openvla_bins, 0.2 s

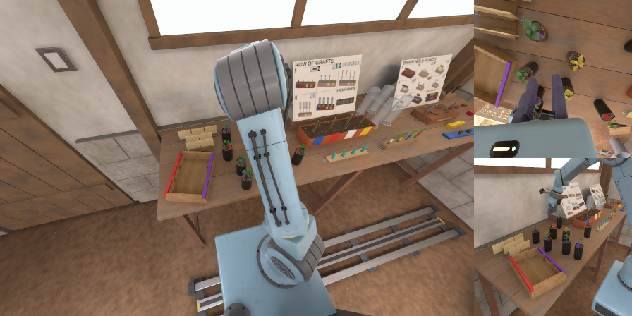R 24 -193 699, -19 42 89, 79 -47 39, 24. Camera 632, 0 -64 -77

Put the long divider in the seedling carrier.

109 125 138 132 106 109 87
